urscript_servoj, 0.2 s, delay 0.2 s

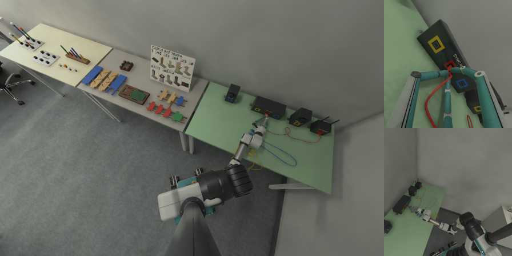R joints -2 4 47 92 4 -15 62, 413 -767 36, 67 -72 -20, -57 -66 48, 5, tips 0 -5 197, 14 7 201, -6 3 199. Torso joints 398. Base. Camera 41 -15 1099, 38 -11 -92, -28 -96 0
servoj([-0.0410, 0.0752, 0.8196, 1.6113, 0.0633, -0.2558, 1.0863])
rq_move(247)
set_thumb([0.000, -0.005, 0.197])
set_index([0.014, 0.007, 0.201])
set_middle([-0.006, 0.003, 0.199])
set_torso([0.398])
set_base([0.000, 0.000, 0.0000])

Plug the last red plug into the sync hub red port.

servoj([-0.0161, 0.0858, 0.8272, 1.6241, 0.0471, -0.3096, 1.0912])
rq_move(255)
set_thumb([0.000, -0.002, 0.198])
set_index([0.011, 0.005, 0.200])
set_middle([0.001, 0.000, 0.196])
set_base([0.000, 0.000, 0.0001])
